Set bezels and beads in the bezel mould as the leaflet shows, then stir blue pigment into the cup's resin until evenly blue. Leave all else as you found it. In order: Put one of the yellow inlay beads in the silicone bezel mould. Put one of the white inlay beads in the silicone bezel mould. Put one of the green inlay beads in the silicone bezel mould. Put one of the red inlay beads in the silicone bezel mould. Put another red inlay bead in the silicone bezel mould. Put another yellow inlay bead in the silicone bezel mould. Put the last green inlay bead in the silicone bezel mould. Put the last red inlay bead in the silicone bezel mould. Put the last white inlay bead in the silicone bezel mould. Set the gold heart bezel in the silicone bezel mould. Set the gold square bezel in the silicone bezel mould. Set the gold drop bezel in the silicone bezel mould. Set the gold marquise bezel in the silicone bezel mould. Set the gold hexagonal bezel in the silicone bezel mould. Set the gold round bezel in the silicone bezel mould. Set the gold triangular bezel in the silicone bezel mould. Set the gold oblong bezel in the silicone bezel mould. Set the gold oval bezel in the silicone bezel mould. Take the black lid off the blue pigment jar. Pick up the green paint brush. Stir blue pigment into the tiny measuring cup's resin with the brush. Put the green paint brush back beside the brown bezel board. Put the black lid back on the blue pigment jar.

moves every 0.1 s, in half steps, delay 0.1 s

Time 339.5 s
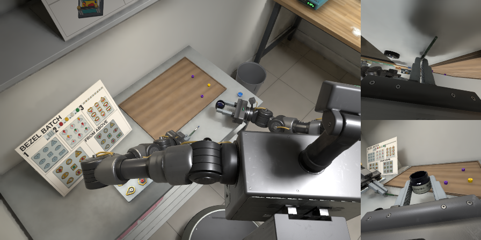C559 R558794448405500530530500595041e667758394 L523813414551564558425500566005e443738340

hold
hold
hold
hold
hold
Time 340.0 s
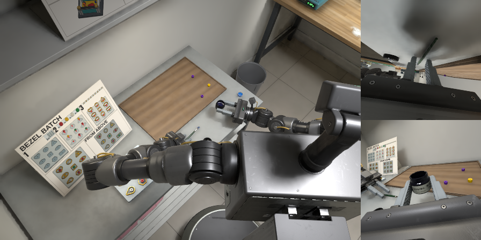C559 R558794448405500530530500595041e667758394 L523814414550564558425500566022e443738340

hold
hold
hold
L500488500
L500472500498500500500
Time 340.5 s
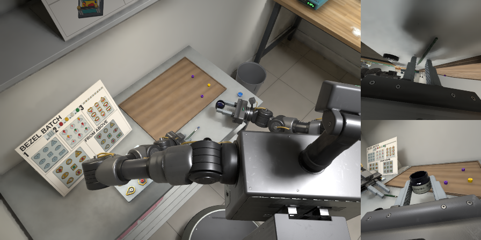C559 R558794448405500530530500595041e667758394 L523814414550564558425500566022e443738340

L510448499484492498500
L522434498470480497540
L533452496456468499500
L537480494450460500500
L539500494445458502500
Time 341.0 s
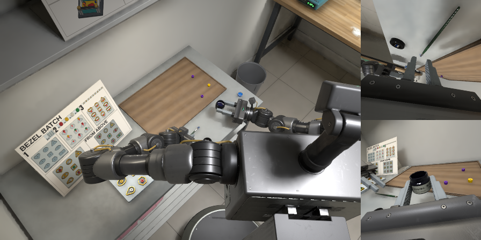C559 R558794448405500530530500595041e667758394 L527803413543575550416514552032e443735350

L539506494447454504500
L537508494451452507500
L537508494455452509500e588508649
L537506494454450513500e600480666
L537506494454446517500e612456669
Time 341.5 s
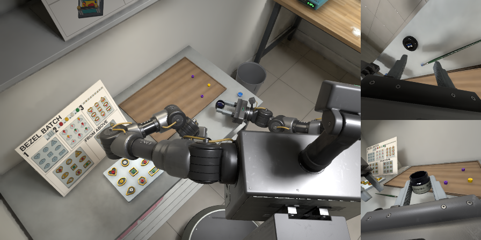C559 R558794448405500530530500595041e667758394 L537804412526592529403525508062e461739382

L537506494456444519500e620442654
L539504492457440523500e627426641
L537502490461440526500e628424619
L525500493473458521500e590448575
L511500495487480511500e545476531
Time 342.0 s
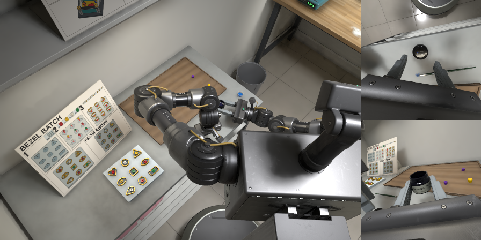C559 R558794448405500530530500595041e667758394 L546805410503600503410504457062e487724412

hold
hold
hold
hold
hold
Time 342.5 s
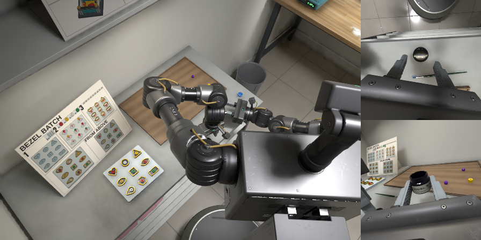C559 R558794448405500530530500595041e667758394 L546806410500600500412500453062e488724412

L504500498
hold
hold
hold
hold
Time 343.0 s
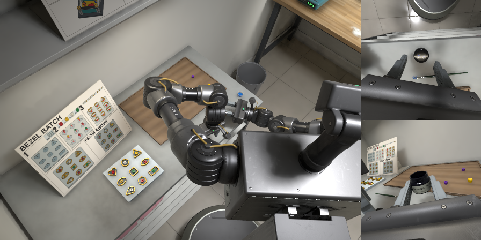C559 R558794448405500530530500595041e667758394 L547806410500600500412500453062e489724413

L500512500500500500497e502498502
L498526500e504494504
L498534500e506492505
L500534502e508494505
L500534500e508498503
